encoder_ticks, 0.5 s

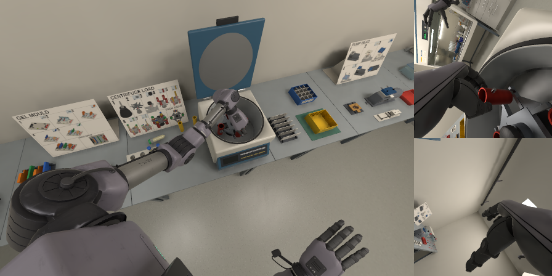R joints -34 17 140 92 20 -115, 414 -302 393, 87 -42 -24, 41 38 83, 96, tips 15 -12 123, 26 105 124, 5 106 125, -16 106 122, -40 102 103. L joints 39 4 61 48 -93 -119, 626 179 216, 43 -18 -88, 39 92 1, 30, tips 15 -24 124, 22 -69 126, 5 -69 125, -12 -43 56, -28 -40 51. Torso joints 618. Base. Camera 205 42 930, 32 29 -90, 68 -73 0
1657,2244,3646,3090,2276,745,96,15,-12,123,26,105,124,5,106,125,-16,106,122,-40,102,103,2494,2094,2743,2590,995,691,30,15,-24,124,22,-69,126,5,-69,125,-12,-43,56,-28,-40,51,618,0,0,2048

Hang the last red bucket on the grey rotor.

1657,2245,3646,3090,2276,745,96,15,-12,123,26,105,124,5,106,125,-16,106,122,-40,102,103,2503,2093,2664,2590,1043,645,16,20,-64,108,20,-47,118,5,-49,116,-12,-43,56,-28,-40,51,618,0,0,2048
